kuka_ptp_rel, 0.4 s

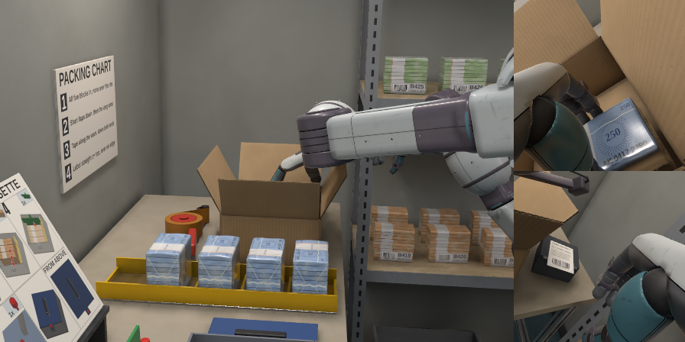R joints 6 21 41 139 21 -92 9, 439 -552 206, 20 -12 -97, 85 -47 24, 40, tips 21 28 153, 30 88 155, 6 88 154. L joints 89 -18 -95 65 42 -91 101, 656 -388 115, -1 0 -100, -96 -28 1, 79, tips 21 -4 154, 30 -103 155, 6 -104 154. Torso joints 542. Base. Camera 107 1297 660, 36 -90 -25, -93 -37 1

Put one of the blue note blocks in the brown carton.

R: PTP_REL {A1 -0.03, A2 -0.02, A3 0.06, A4 0.07, A5 0.04, A6 -0.01, A7 0.00}
R: GRIP(40.0)
L: PTP_REL {A1 0.43, A2 0.10, A3 0.49, A4 0.75, A5 0.19, A6 -0.78, A7 0.05}
L: GRIP(85.5)
L: SET_thumb({thumb_x -0.3, thumb_y 1.4, thumb_z -0.3})
